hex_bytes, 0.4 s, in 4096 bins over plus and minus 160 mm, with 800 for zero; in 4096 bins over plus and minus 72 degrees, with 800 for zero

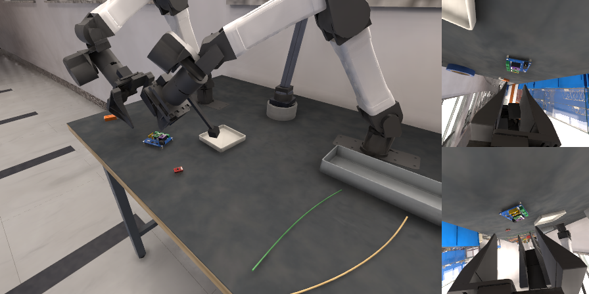R -232 294 604, 60 68 -42, 64 -9 77, 75. L -154 293 560, -65 64 40, -52 2 -86, 31. Camera 360, -1 55 84, 100 2 0

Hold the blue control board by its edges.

8297E288979E81F7200007C88318D57F58188C7962
